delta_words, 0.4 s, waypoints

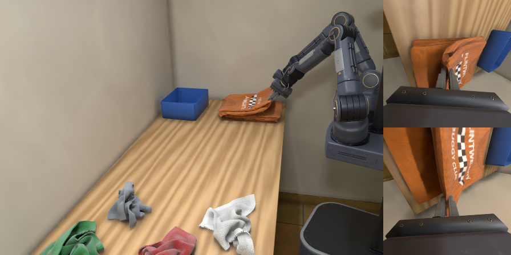R 462 683 2002, -49 79 36, -78 -59 23, 7. L 411 682 1825, -49 79 36, -78 -58 23, 7. Base. Camera 809, -2 41 91, 100 5 0

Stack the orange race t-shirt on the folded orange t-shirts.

R right 24 down 37 near 7 tipleft 2 close 2 L right 23 down 37 near 7 tipaway 1 tipleft 3 close 1 B500500500
